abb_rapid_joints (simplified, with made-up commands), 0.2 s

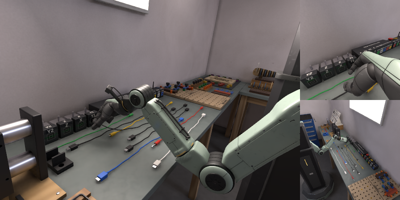R joints 80 24 105 -10 -78 63, 196 -682 69, 47 -43 -77, -67 -74 1, 16, tips 19 32 148, 20 81 150, 8 52 89, -14 48 79. Torso joints 468. Base. Camera 631 -128 425, -78 -53 -33, -58 81 9
MoveAbsJ [80.5,23.9,105.3,-9.5,-77.6,63.1], v10, fine, tool0;
g_MoveTo 15.7;
Set_thumb [19.2,32.0,148.3];
Set_index [20.4,81.1,150.0];
Set_middle [7.6,52.4,88.8];
Set_ring [-13.6,48.1,79.2];
Set_torso [467.9];
Set_base [0.0,0.0,0.0];

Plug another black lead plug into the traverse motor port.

MoveAbsJ [85.3,25.5,102.2,8.2,-75.9,46.0], v400, fine, tool0;
g_MoveTo 15.3;
Set_thumb [19.4,32.2,148.4];
Set_index [20.1,80.6,149.9];
Set_middle [7.5,52.7,89.2];
Set_ring [-13.7,48.6,78.9];
